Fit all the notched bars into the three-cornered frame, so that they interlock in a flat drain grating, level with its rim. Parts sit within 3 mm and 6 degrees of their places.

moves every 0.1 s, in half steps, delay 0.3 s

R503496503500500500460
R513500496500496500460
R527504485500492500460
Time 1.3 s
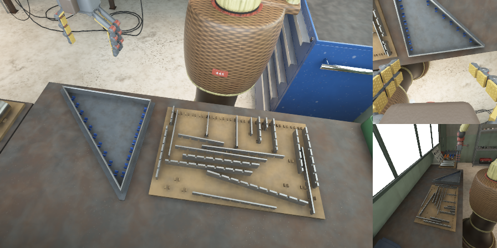C556 R439607386499600500403500525132e505464422

R548512469500484500500
R573518454500476500500
R591526444500470500460
R601528437497466500460
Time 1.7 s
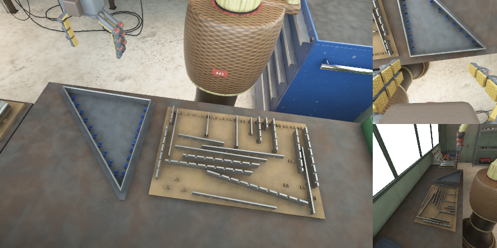C556 R443608383499600500402499521129e506464421

R605530433499464499460
R607532432499464499460
R607532432499464499460
R605530433499462499460
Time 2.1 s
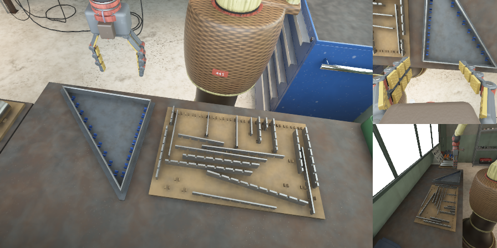C556 R462614370499600500400499498096e512464415

R607530432499462499460
R607532432497464497460
R607532432497464497460
R605530430497462497466
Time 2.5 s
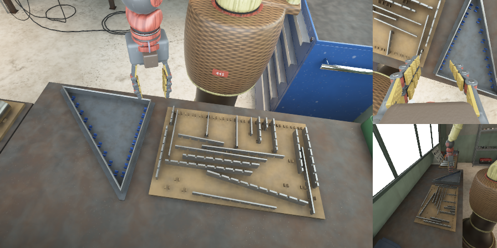C556 R485622355499600501404499471059e520466406

R604532432499462499500
R604532432499464499500
R605532430499464496500
R605530430497464497500
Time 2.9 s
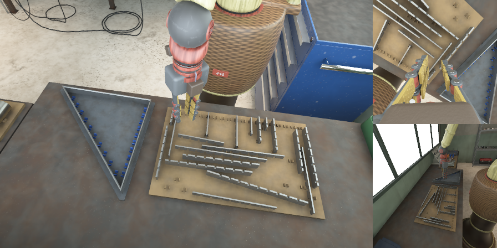C556 R508629340499600501416499446023e529471394

R602532430497464497500
R602532430497462497500
R602534430499462499500
R601536432499464499500
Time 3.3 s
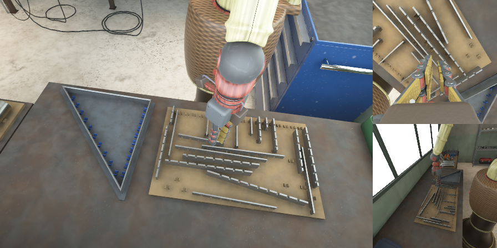C556 R532637326499600501433500425012e539478382

R588544441499466496500
R568552453499470496500
R543552469497478497500
R521546485497488497500
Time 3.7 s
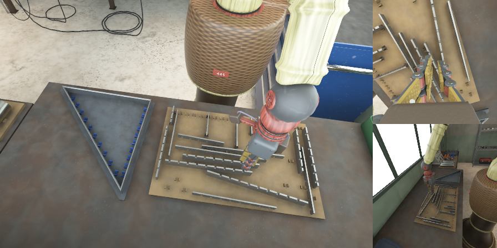C556 R554645311499600501456500410012e552487370

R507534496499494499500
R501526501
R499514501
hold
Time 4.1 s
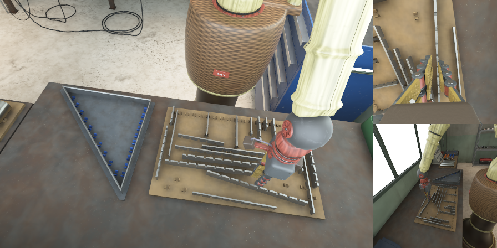C556 R563657305500600501469501405012e558498362

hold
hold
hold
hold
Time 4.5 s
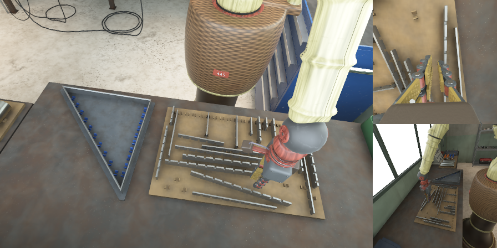C556 R563660305500600501470501405012e559501360

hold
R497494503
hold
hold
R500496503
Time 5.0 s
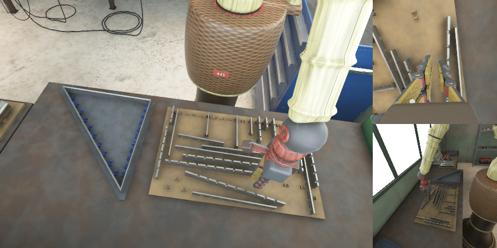C556 R563660305500600501470501405012e558501360

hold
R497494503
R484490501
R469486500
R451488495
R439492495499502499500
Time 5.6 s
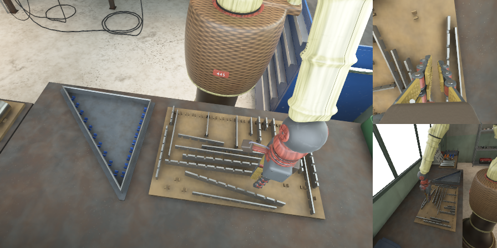C556 R563659305500600501470501405012e558501361

R442498495
R452500497499500501500
R470504498
R486508503
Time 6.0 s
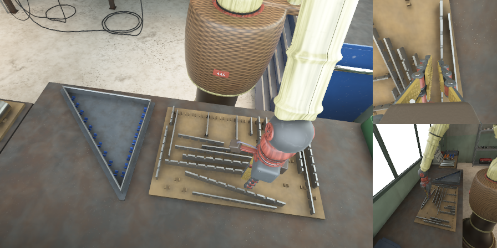C556 R553657304500600500469500405012e552500361

R494506503
hold
hold
hold
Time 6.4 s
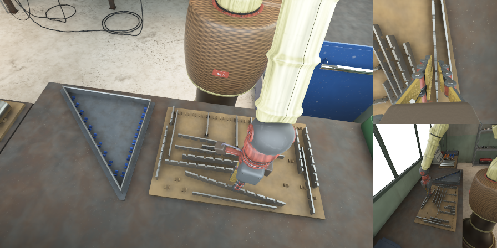C556 R546659303500600500469500405012e548501360

R497504503
R496514501499500499500
R497520503
R499520501
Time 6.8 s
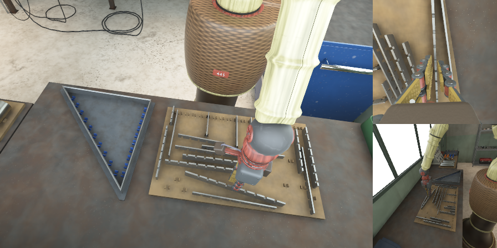C556 R546660303500600500469500405012e548502360

R500516503
R500510503
hold
hold
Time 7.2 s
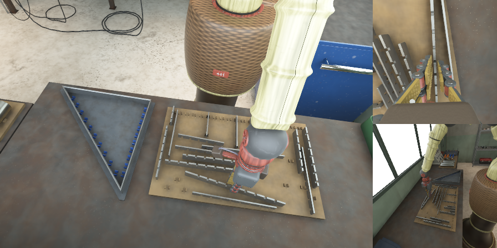C556 R546664302500600499469500405012e548505358

R497496503500500500488
hold
R499498501
hold
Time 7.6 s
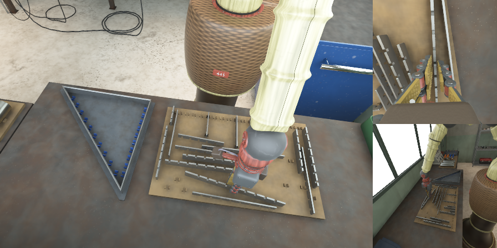C556 R546666303500600499469499405012e548506357

hold
hold
hold
hold
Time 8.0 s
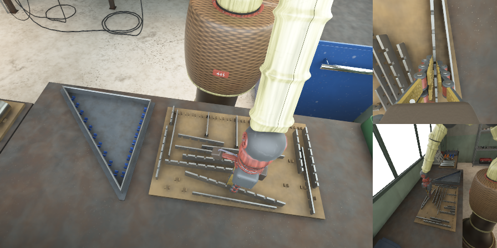C556 R545666302500600500469500405005e548506357

hold
hold
R500482503
R500468503
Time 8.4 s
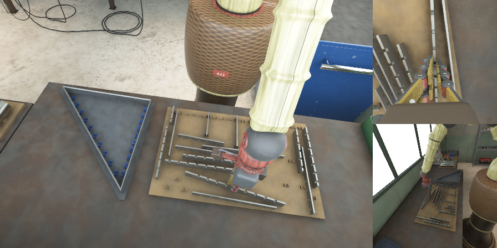C556 R546666302500600500469500405005e548506357

R499456501
R496450504
R484454513
R470464524
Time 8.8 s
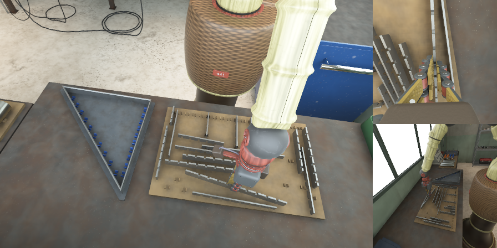C556 R546662303500600499469499405005e548504358

R450478541
R433482552500498500500
R416488566500496500500
R406492575
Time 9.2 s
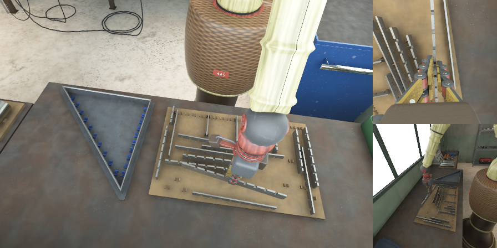C556 R541654306500600499469499405005e546497363

R399494580500498500500
R399494580501496501500
R400496581501496501500
R399496580501496501500
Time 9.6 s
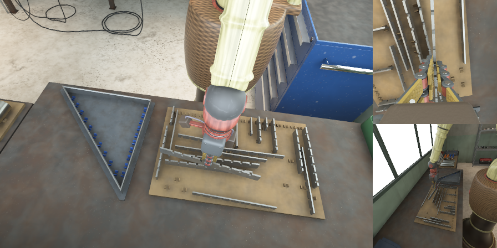C556 R522653320501600499471499404005e535492369

R399496580501494501500
R399496580501494501500
R399496580501496501500
R397494578501496501500
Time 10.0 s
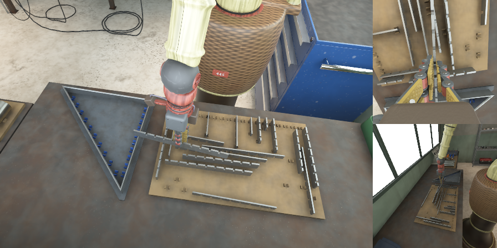C556 R500653336501600499475499403005e521490377

R399494580501496501500
R400496578500496503500
R400496578500496503500
R399496577501496501500
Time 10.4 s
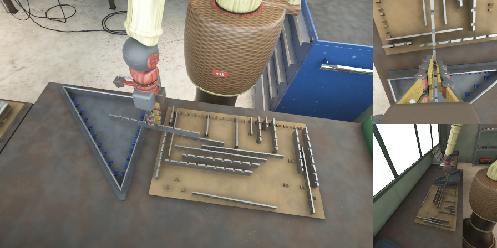C556 R478653353501600499478499402005e506489387

R399494577501496501500
R403496575503496503500
R415496567
R430498557501498501500
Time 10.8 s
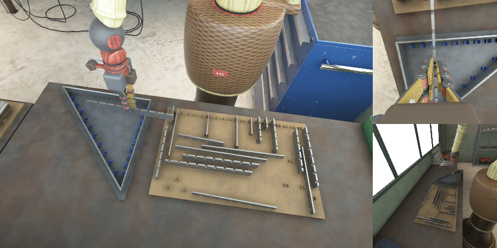C556 R455653370501600499482499402005e493490398

R446500542
R462500529
R479504518
R490508510
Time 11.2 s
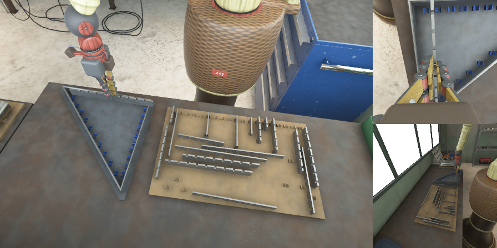C556 R438654383501600499484500401005e482492408

hold
R501498501
hold
hold
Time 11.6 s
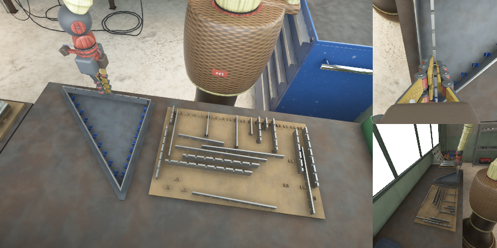C556 R433656387501600500484500401005e479495410

hold
hold
R504494501
R507494501
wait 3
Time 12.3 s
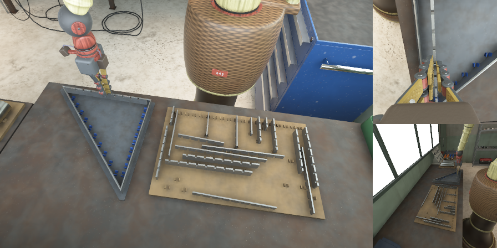C556 R433656387500600500484500401005e478495410

R497496503499500501500
R496498507500498503500
R499506507
R500514503
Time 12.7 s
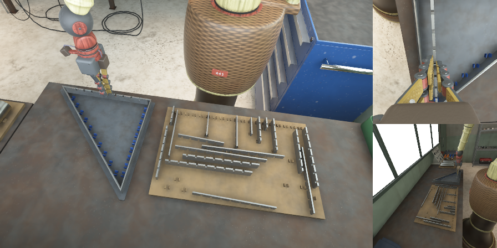C556 R433656387500600500484500401005e479495410

R503518500
R503520500
R503520500
R501518501
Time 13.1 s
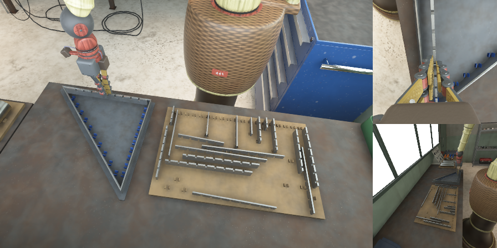C556 R432659388499600500485500401005e477497410

R500514503
R501512501499500501500
R503506500
R504502499500500500510
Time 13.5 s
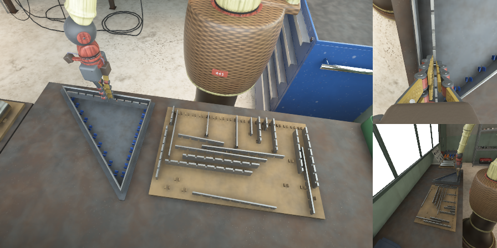C556 R433664387499600500484500401005e475501409

R504500501500500500506
hold
hold
hold
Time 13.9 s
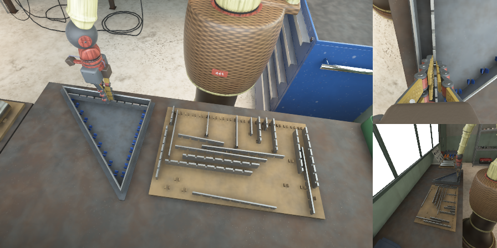C556 R432667387500600500484500401005e474503409

hold
hold
hold
hold
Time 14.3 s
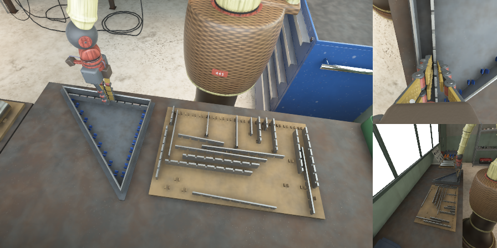C556 R433667387499600500484500401012e474504409

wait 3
R501494501
R501488501
R503480500
R503472500
R506466500
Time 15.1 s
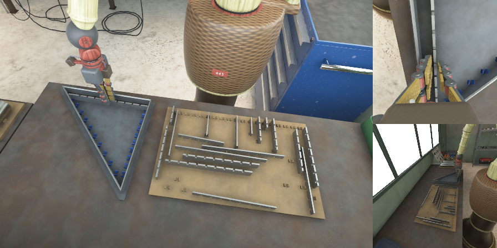C556 R433667387499600500484500401012e474503409

R516464493
R527462482
R548470467
R570478451
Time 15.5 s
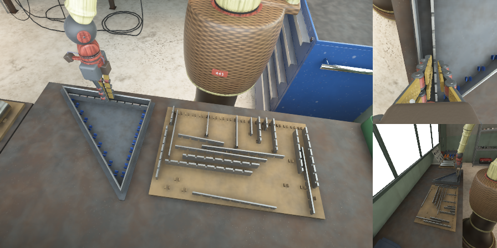C556 R433662387499600500484500401012e476499410

R590486437
R601492429500498500500
R608496425
R608496425
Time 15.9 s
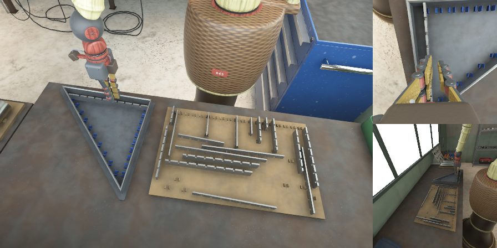C556 R443656380499600500484500401012e484493406

R608496425
R610498426
R608498425499498499500
R607496423
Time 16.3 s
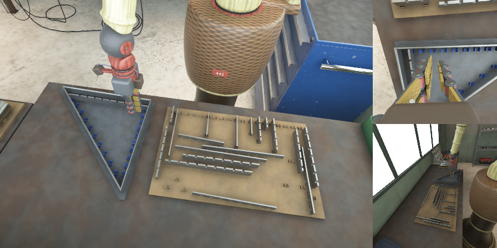C556 R465655364498600500485500401012e497491394

R607496423
R607496423497498497500
R607498423
R604498423
